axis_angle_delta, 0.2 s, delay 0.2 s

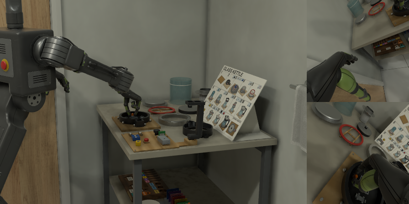R 607 -89 32, 0 2 -100, 87 -49 -1, 6, tips 15 32 124, 16 61 125, 7 45 63, -10 42 56, -22 42 51. L 445 288 118, -2 2 -100, -97 22 2, 96, tips 15 12 123, 21 -106 124, 4 -106 125, -13 -107 122, -28 -104 102. Base. Camera -1010 -1511 623, 76 60 -24, 62 -78 0

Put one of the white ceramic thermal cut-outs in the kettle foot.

right position: -0.4 -0.2 1.6; gripper: 0.8; thumb: 0.0 -0.3 0.0; index: -0.1 0.2 0.0; middle: 0.0 -0.3 0.7; ring: 0.0 -0.2 0.6; little: 0.1 -0.2 0.7
left position: 0.0 0.0 0.0; rotation: 0.99 -0.13 0.03 0.1; thumb: 0.0 0.0 0.0; middle: 0.0 0.0 0.0; ring: 0.0 0.0 0.0
base: 0.0 0.0 0.0
